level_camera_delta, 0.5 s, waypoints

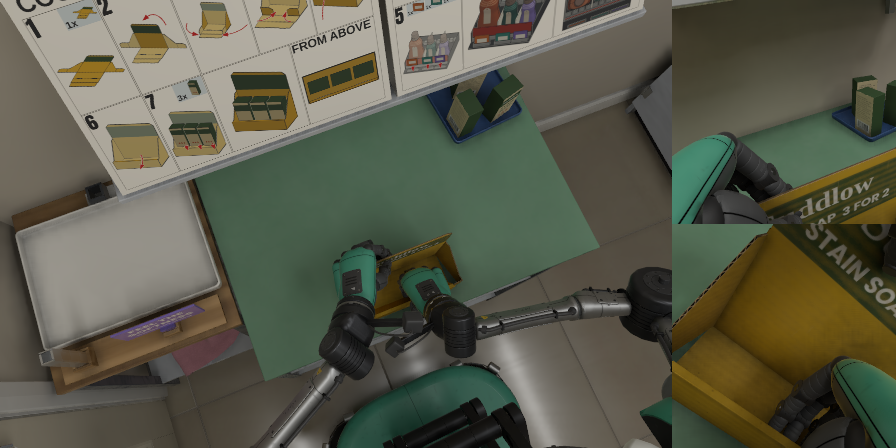R 146 1114 151, 3 100 -6, -37 7 93, 16, tips 15 29 124, 21 60 126, 4 60 125, -12 58 121, -28 57 109. L 85 971 196, 45 84 31, 29 20 -94, 0, tips 16 -41 124, 21 -52 125, 5 -51 124, -12 -49 121, -28 -50 109. Base. Camera 1134, 0 97 26, 100 0 0

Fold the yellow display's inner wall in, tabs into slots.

R501501498507500502484t504538482i499479491m500488495r500495498l500501500 L500510500497500499500t498469483i497529483m500506497r501505498l500500500 B500501500
